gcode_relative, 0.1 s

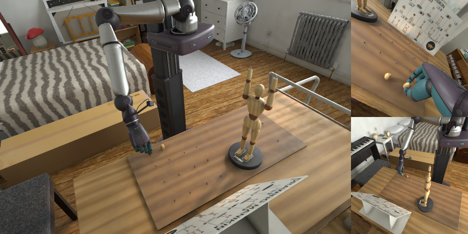R 237 -477 44, 3 6 -100, 93 -36 1, 2, tips 15 34 124, 16 59 125, 7 44 65, -10 40 58, -21 40 52. Base. Camera 764 -793 721, -55 53 -64, 74 67 -8

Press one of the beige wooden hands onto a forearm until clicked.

G91 G1 X7.6 Y6.7 Z16.9 A-1.5 B0.7 C-2.1 S0.4
M100 (middle) 0.0 1.0 -0.7
